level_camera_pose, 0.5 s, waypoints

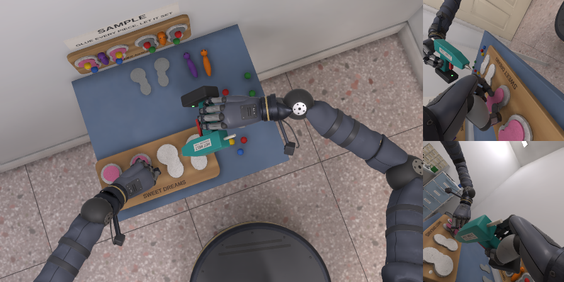R -10 1220 222, -71 70 4, -69 -69 -23, 22, tips 15 26 125, 21 63 125, 4 63 125, -12 61 122, -29 60 109. L -196 1359 115, -15 87 48, -95 0 -31, 9, tips 18 -29 107, 18 -63 109, 7 -44 65, -10 -41 58, -21 -41 53. Base. Camera 2164, 0 99 14, 100 0 0
R497805306429570504431431477022t500500500i500500500m500500500r500500500l500500500 L451840279485587548405500469009t500500500i500500500m500500500r500500500l500500500 B500500500

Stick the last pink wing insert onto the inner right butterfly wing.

R498805305429570504431431477007t500534487i499485495m500493497r501495498l501499499 L451841279485586548405500469016t499505500i499494499m500500501r500500501
